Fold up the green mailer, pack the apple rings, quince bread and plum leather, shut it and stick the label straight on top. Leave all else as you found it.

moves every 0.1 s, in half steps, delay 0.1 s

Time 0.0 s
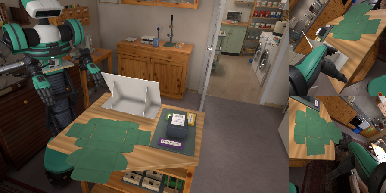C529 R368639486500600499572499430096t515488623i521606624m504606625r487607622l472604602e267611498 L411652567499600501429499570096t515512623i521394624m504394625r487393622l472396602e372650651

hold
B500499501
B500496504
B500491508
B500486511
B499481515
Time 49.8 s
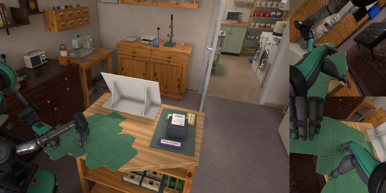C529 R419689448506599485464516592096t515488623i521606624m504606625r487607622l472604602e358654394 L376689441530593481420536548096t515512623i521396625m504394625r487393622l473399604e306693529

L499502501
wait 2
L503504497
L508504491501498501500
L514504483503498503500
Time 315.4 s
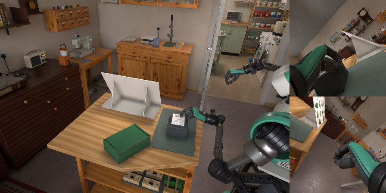C529 R654642564477597512414474545000t515541624i524550625m506550624r490541560l478541554e763614521 L565674501417553518552585489000t515457623i525447625m506446626r490460558l479460552e596687407

L502482513r499499499l500499499
L503468517
L502456516
L500446511i497508497r500499499l500499499
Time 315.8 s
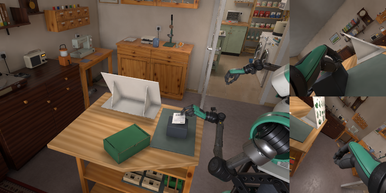C529 R654642564477597512414474545000t515541624i524550625m506550624r490541560l478541554e763614521 L566671503417553518552585489000t515458623i525447625m506447625r490459557l478459551e597687410

L499442507e494486536
L497442506
L497448506
L497462503
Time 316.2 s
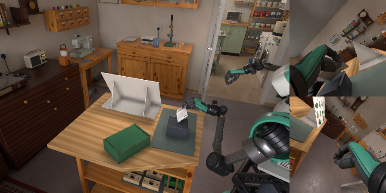C529 R654642564477597512414474545000t515541624i524550625m506550624r490541560l478541554e763615521 L567659505417553518552585489000t515458623i524447625m506447625r490458556l478458551e595684415

L496478502
L497492500
hold
hold
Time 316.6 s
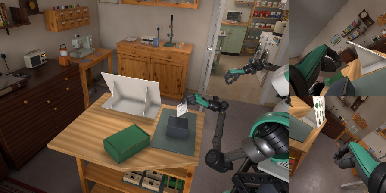C529 R654642564477597512414474545000t515541624i524550625m506550624r490541560l478541554e763615521 L567653506417553518552585489000t515458623i524447625m506447625r490458556l478458551e595683418

hold
B500504500
B502516500
L493504499500500500500 B503532500
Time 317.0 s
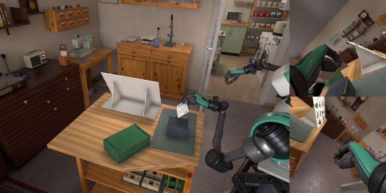C529 R654642564477597511414474545000t515541624i524550625m506550624r490541560l478541554e763615521 L567652506417553518552585489000t515458623i524447625m506447625r490458556l478458551e595683418

B505545500
B506550500
L481508491 B507548500
B505538499
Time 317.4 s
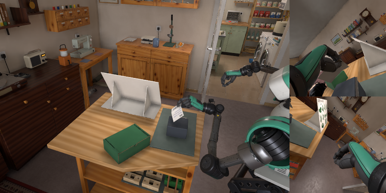C529 R638641550477597512414474544000t515541624i524550625m506550624r490541560l478541554e745615508 L551652492417553518552585489000t515458623i524447625m506447625r490458556l478458551e577683402

B503522499
R504506507
B500501500
B500501500
